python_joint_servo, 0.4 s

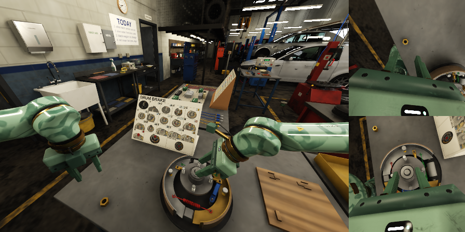R joints 113 52 -108 130 -105 53 -5, 412 -91 1042, 20 53 -82, 94 -35 0, 44. L joints 115 64 -102 126 -116 108 -117, 386 274 1050, 1 0 -100, 59 -80 0, 44. Torso joints 334. Base. Head 0 31. Camera 158 0 1394, 86 0 -51, 0 -100 0
right.servo_j([1.968, 0.907, -1.884, 2.266, -1.837, 0.922, -0.086])
right.gripper.move(0.044)
left.servo_j([2.014, 1.125, -1.779, 2.204, -2.027, 1.887, -2.045])
left.gripper.move(0.044)
torso.move(0.334)
base.move(0.000, 0.000, 0.000)
head.move(0.002, 0.534)

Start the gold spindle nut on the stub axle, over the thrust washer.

right.servo_j([2.046, 1.263, -1.881, 2.373, -1.680, 1.070, -0.442])
left.servo_j([1.769, 1.154, -1.775, 2.223, -2.164, 1.733, -1.360])
left.gripper.move(0.045)
